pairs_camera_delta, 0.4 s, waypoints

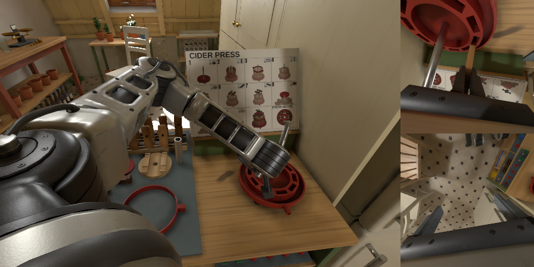R 433 151 -18, 0 80 60, -62 -47 63, 110. L 169 65 590, 14 7 99, -98 -11 15, 11. Base. Head 52 37. Camera 533, 0 -80 -60

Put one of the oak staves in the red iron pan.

R: position x=+0 y=+0 z=+0 | L: position x=+0 y=+1 z=+1 rotation rx=+0.1 ry=+0.3 rz=+0.1 grip=-11 | base forward=+0 left=+0 turn_left=+0.0
